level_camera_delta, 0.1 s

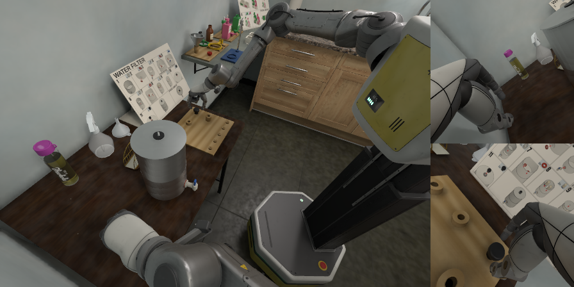R -44 661 868, 0 100 0, -100 0 8, 28, tips 13 19 134, 16 82 135, 7 47 81, -11 43 72. L -157 487 153, -32 93 19, 80 37 -46, 16, tips 15 -28 134, 16 -74 135, 7 -46 80, -11 -44 71. Base. Camera 710, 6 73 68, 100 -9 0

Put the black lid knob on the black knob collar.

R500509500500500500499t500500500i500500500m500500499r500500500 L500500500500500500501t500501500i500500500m500500500r500501499 B500500500
